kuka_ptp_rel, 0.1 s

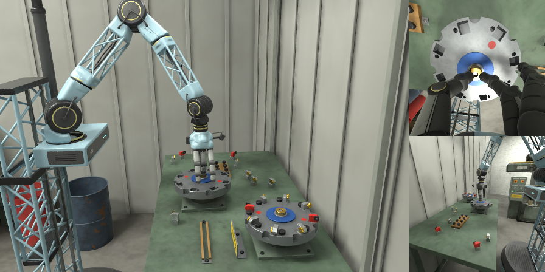R joints -26 37 -33 119 37 34 49, 625 -9 1007, 1 1 -100, 13 -99 -1, 11, tips 0 -19 176, 30 96 176, 0 16 179, -30 94 176. Torso joints 625. Base. Camera 631 -1371 1595, 0 95 -31, 100 -1 -3

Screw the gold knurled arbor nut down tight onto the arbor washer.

PTP_REL {A1 -2.19, A2 0.82, A3 -2.50, A4 0.20, A5 2.22, A6 0.76, A7 8.89}
GRIP(0.0)
